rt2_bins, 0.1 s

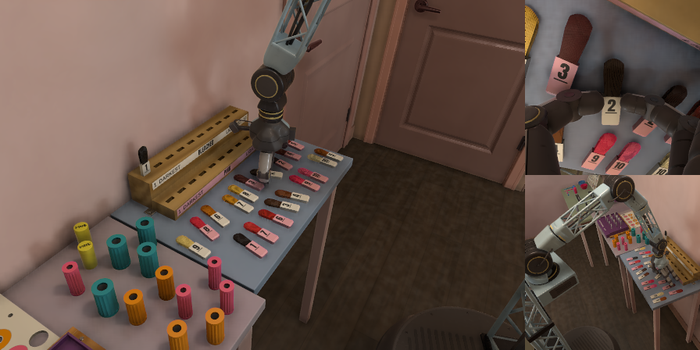R 709 -175 808, 0 -5 -100, 3 -100 5, 17, tips 0 -22 158, 30 121 160, 0 19 161, -30 125 157. Camera 582 703 1464, 13 -79 -60, -98 -19 5

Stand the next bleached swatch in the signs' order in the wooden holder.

0 128 128 128 127 128 128 238 128 128 128 128 127 129 128 128 128 128 128 128
